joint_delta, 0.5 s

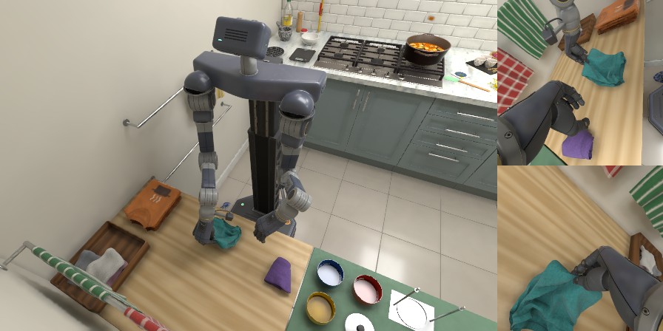R joints -22 24 -13 82 -9 -85 36, 478 4 883, -21 1 -98, 98 -3 -21, 0, tips 15 41 125, 26 52 126, 1 50 127, -13 47 121, -28 49 109. L joints -8 7 34 115 34 -107 -62, 379 219 953, 0 0 -100, -65 76 0, 27, tips 15 -26 124, 21 -68 125, 4 -68 125, -12 -68 122, -28 -71 109. Torso joints 672. Base. Camera 813 411 1899, -58 -33 -75, -44 90 -6

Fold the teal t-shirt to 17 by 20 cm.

R501506498511489500499500t504533485i493483492m503489494r500500500l500500500 L500500500500500500500499t500500500i500500500m500499500r500500500l500500500 B500500500
